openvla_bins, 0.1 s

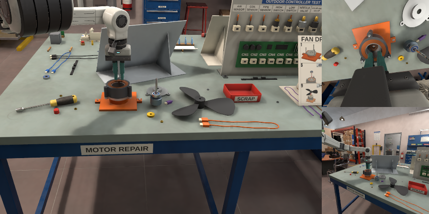R -166 -124 1139, -4 86 51, 100 -2 10, 14. Base. Camera 1479, 4 -86 -51

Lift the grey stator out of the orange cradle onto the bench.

128 131 129 128 128 128 37 128 128 128
